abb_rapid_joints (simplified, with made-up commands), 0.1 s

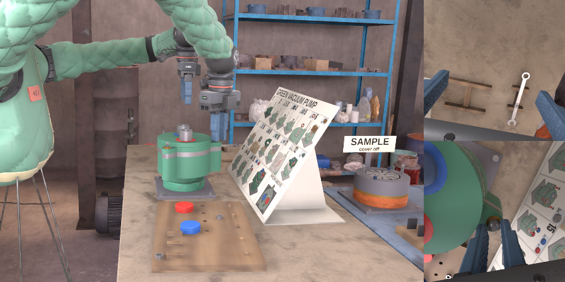R joints -48 140 45 119 112 -64 114, 665 -190 146, 0 0 -100, 79 61 0, 17. L joints 99 46 -84 126 -79 96 -96, 592 121 206, 0 0 -100, -6 100 0, 110. Torso joints 547. Camera 508 -1324 389, 12 97 -22, 99 -11 3
T_ROB_R: MoveAbsJ [-47.8,139.6,45.3,119.5,111.6,-63.8,114.1], v10, fine, tool0;
T_ROB_R: g_MoveTo 16.6;
T_ROB_L: MoveAbsJ [98.7,45.8,-84.4,126.0,-78.7,95.9,-95.6], v10, fine, tool0;
T_ROB_L: g_MoveTo 110.0;
Set_torso [546.7];

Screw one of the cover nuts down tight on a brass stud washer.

T_ROB_R: MoveAbsJ [-50.6,138.0,49.1,119.0,110.0,-66.7,86.0], v200, fine, tool0;
T_ROB_R: g_MoveTo 28.6;
T_ROB_L: MoveAbsJ [98.7,45.8,-84.4,125.9,-78.7,95.9,-95.7], v10, fine, tool0;
